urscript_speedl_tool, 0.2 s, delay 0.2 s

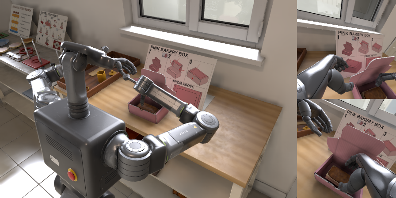R -58 721 967, -23 95 20, 51 -6 86, 57, tips 15 11 124, 21 82 125, 4 83 125, -12 83 122, -28 85 109. L -140 657 1127, 60 67 -44, -61 3 -79, 48, tips 15 -15 124, 21 -78 125, 4 -78 125, -12 -78 122, -27 -81 109. Base. Camera 826, -4 60 80, 100 6 0

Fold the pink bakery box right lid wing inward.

speedl(in_tool([-0.205, -0.005, -0.093, -0.26, 0.11, 0.06]), a=5) # right
rq_move(145) # right
set_thumb([0.000, 0.012, 0.000]) # right
set_index([0.000, -0.020, 0.000]) # right
set_middle([0.000, -0.020, 0.000]) # right
set_ring([0.000, -0.024, 0.000]) # right
set_little([0.000, -0.022, 0.000]) # right
speedl(in_tool([0.094, 0.001, 0.139, -0.03, 0.05, -0.09]), a=5) # left
rq_move(168) # left
set_thumb([0.000, -0.013, 0.000]) # left
set_index([0.000, 0.020, 0.000]) # left
set_middle([0.000, 0.020, 0.000]) # left
set_ring([0.000, 0.020, 0.000]) # left
set_little([0.000, 0.015, 0.000]) # left
set_base([0.000, 0.000, 0.00])
